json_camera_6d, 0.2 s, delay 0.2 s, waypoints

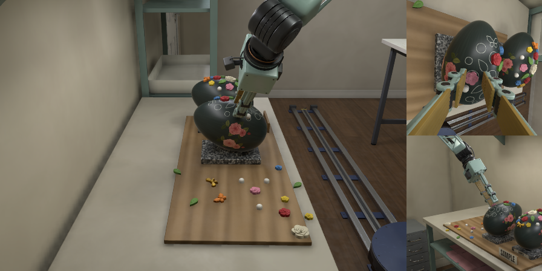R 110 -90 1064, -12 42 90, 10 -90 43, 35. Base. Camera 1446, -1 -90 -43
{"arm": {"position": [0.110, -0.090, 1.064], "rotation": [-0.987, -0.145, -0.066, 0.103, -0.897, 0.431], "gripper": 0.035}, "base": [0.000, 0.000, 0.000]}

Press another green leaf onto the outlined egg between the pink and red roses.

{"arm": {"position": [0.111, -0.093, 1.055], "rotation": [-0.988, -0.141, -0.068, 0.098, -0.894, 0.437], "gripper": 0.035}, "base": [0.000, 0.000, 0.000]}
